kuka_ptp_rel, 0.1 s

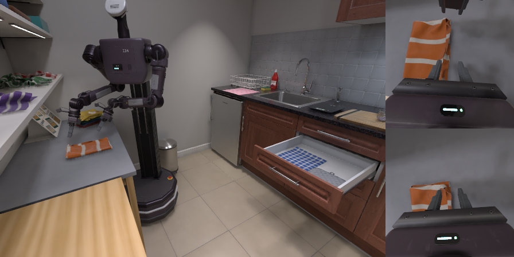R joints -43 -8 25 126 -17 -55 52, 292 -361 861, 41 -18 -89, -78 -58 -24, 40. L joints 12 -5 -111 85 62 -59 -7, 186 -225 862, 52 -39 -76, -78 -58 -24, 40. Torso joints 840. Base. Camera 1304 555 1356, -92 -10 -39, -10 100 -2

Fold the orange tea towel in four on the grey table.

R: PTP_REL {A1 -0.04, A2 -0.01, A3 -0.11, A4 0.19, A5 0.10, A6 -0.17, A7 -0.02}
L: PTP_REL {A1 0.09, A2 0.10, A3 0.03, A4 0.24, A5 0.11, A6 -0.09, A7 -0.16}
